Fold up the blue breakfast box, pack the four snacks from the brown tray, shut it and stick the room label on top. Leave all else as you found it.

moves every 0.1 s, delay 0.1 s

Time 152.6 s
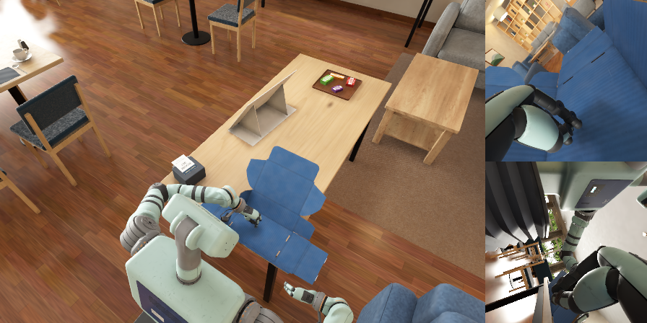C550 R541796338453564561423437507000t512534604i518542605m503541605e540790253 L512796405517598496404518521000t513454598i522455606m504465600e410763421

R499498499m500499500
Rt501504499i500497499 L498498500
hold
L499498499
hold
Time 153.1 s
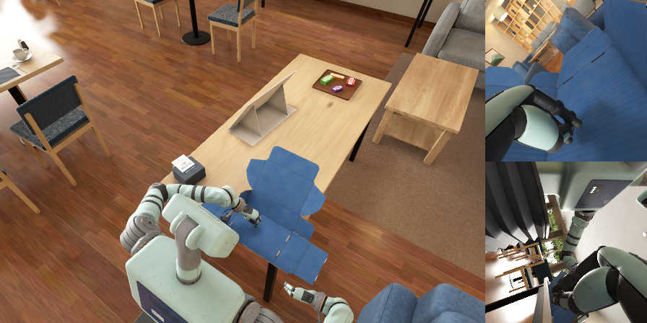C550 R541796338453564561423437507000t512534604i518541605m503541605e540790253 L512796405517598496404518521000t513455598i522455606m504465600e410762421

Li499500500
hold
Le502515491
Le505532480
Le508538473
Le511537470
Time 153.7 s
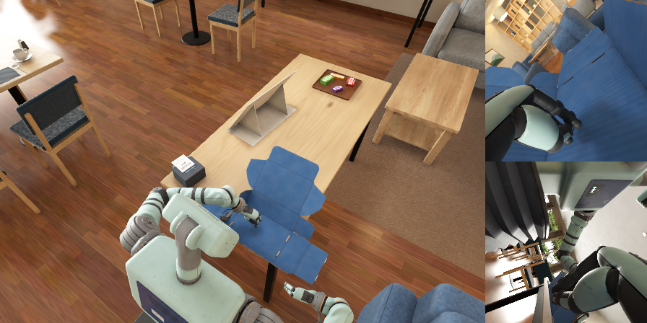C550 R541796338453564561423437507000t512534604i518541605m503541605e540790253 L512796405517598496404518521000t513455598i522454606m504465600e411773414

Le515535467
Le517530467
Le512517480
hold
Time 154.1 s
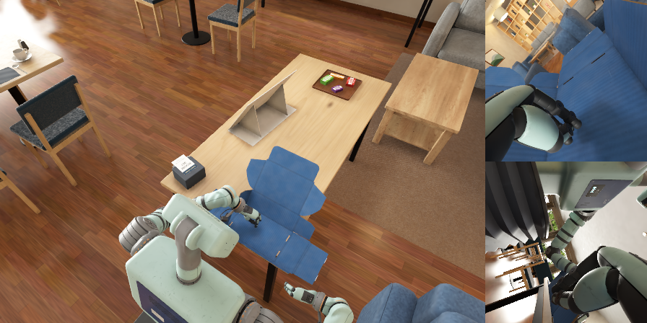C550 R541796338453564561423437507000t512534604i518541605m503541605e540790253 L512796405517598496404518521000t513455598i522454606m504465600e417785402

hold
hold
R495503510 L499504500
R490508521 L499509500
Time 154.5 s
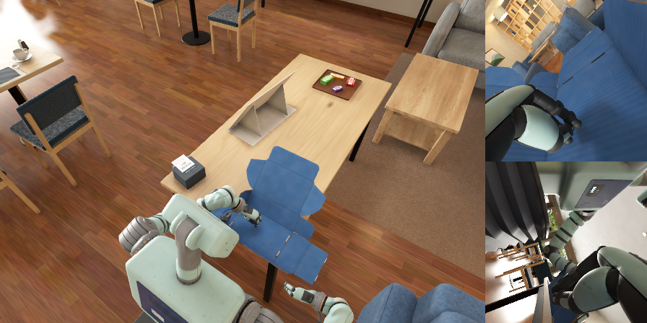C550 R541796339453564561423437506000t512534604i518541605m503541605e540791255 L512797405517598496404518521000t513455598i522454606m504465600e417786401

R488509524 L499510500
R491507524i500498499 L499509500500501501500
R502498523 L498507500
R514489523 L498508500501500501500t495507502
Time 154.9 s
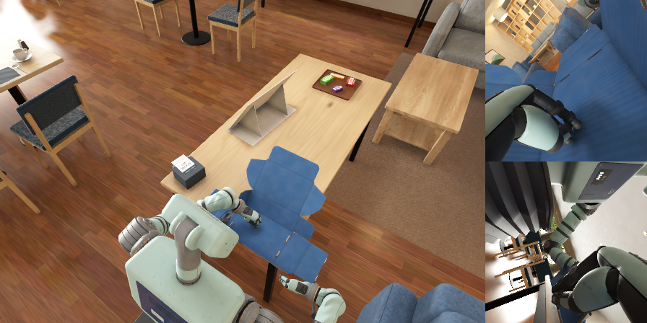C550 R538799350453564561423437506000t512534604i518540605m503541605e540794265 L512799405518598496404518522000t513455598i521454606m504465600e416786401

R516486525t501504498e518499526
R512486527e514500528
R503486528 Li501500500
R493486529
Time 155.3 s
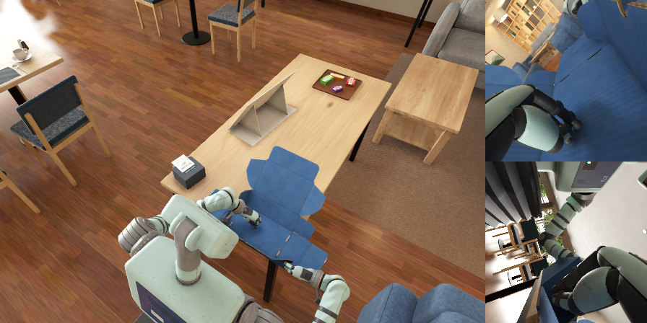C550 R543794362453564560423437506000t512533604i518540605m504540605e547794276 L512799405518598496404519521000t513455598i521455606m504465599e416787400

R484487525
R477490520t501504499
R472493515
R469498509
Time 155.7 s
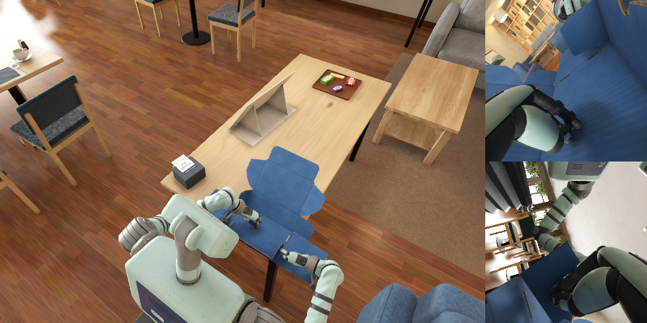C550 R534790371453564561422437506000t512533604i518539604m504540605e544796284 L512799405518598496404519521000t513455598i522455606m504465599e416787400

R468504503i500501500e475510501
R470508499
R482505498t501504498
R494501499i501502500
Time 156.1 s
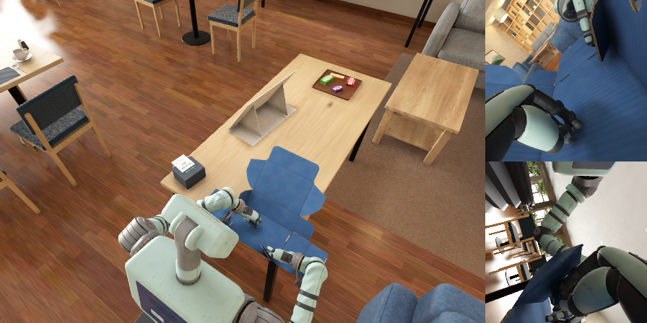C550 R523793372453564561422437507000t512532604i518539604m503540605e535799283 L512799405518598496404519521000t513455598i522454606m504465599e416787400

Li500501500
hold
Rt500504499
L499507499
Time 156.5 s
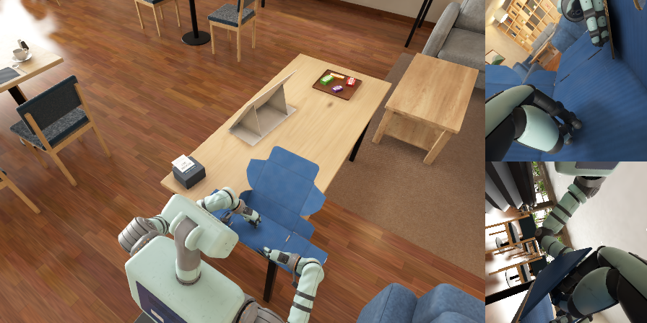C550 R522793372453564561422437507000t512533603i518539604m503540605e535799283 L512799405518598496404519521000t513455598i522455607m504465599e416787400

R507490500
R519475500
R528468500498501501500
R530472500496503503500
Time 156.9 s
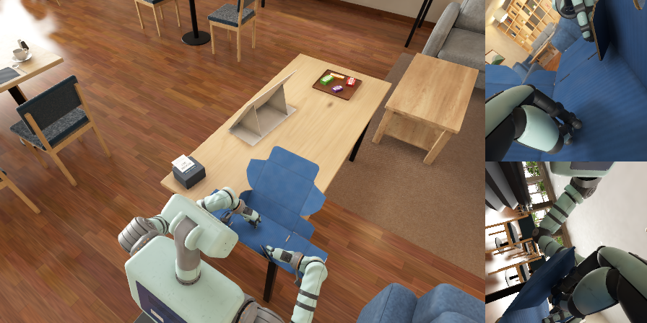C550 R528786372453564561423437507000t511533604i518539604m503540605e544796284 L512799405518598496404518521000t513455598i522455607m504465599e416787400

R531480499494505505500e522489502
R532488498490507508500e517491499
R532494498488509509500
R533495498488509509500
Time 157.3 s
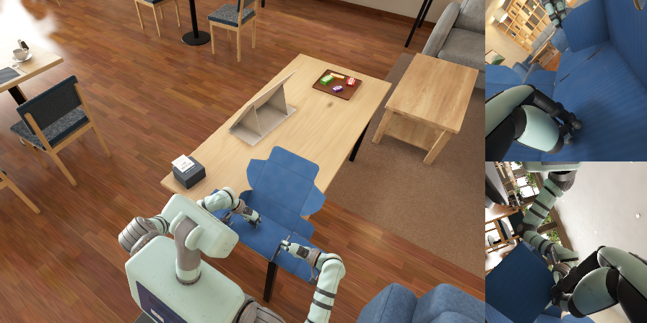C550 R544778371452568556432431525000t511533604i518539605m503540605e553791283 L512799405518598496404518521000t513455598i522455606m504465599e416787400

R533495497489509509500 Lt494507502i500499500
R533495497489509510500
R531499502487509507500
R527505512486510502500t501504499
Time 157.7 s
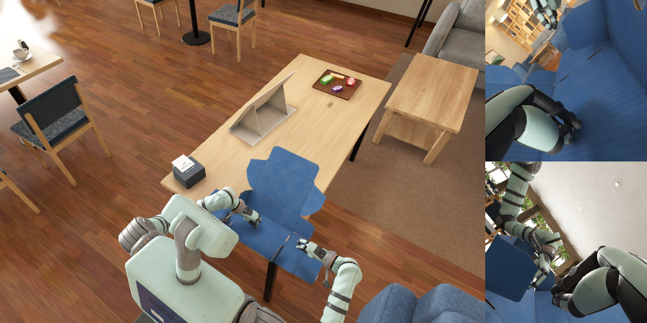C550 R557777370449570550445429543000t511533604i518539605m503540605e561786281 L512799405518598496404518521000t513456598i521455606m504465599e416787400

R524509519486511499500
R523511520486511498500
R524512520485510498500
R524512520485510498500
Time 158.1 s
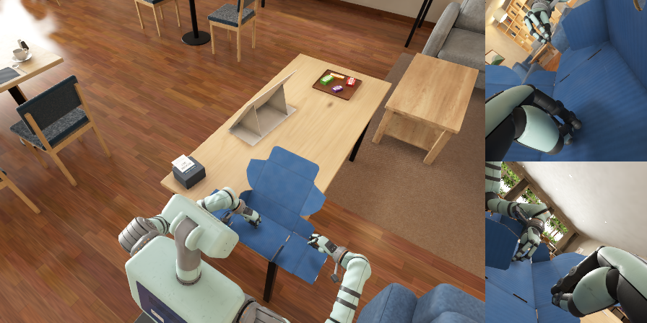C550 R570783378456581539455442568000t511533604i518540605m503541605e567780287 L512799405518598496404518521000t513456598i521455606m504465599e416787400

R522512521486510498500
R520514524487510498500e506491524
R514518528490508499500
R506524534493506502500
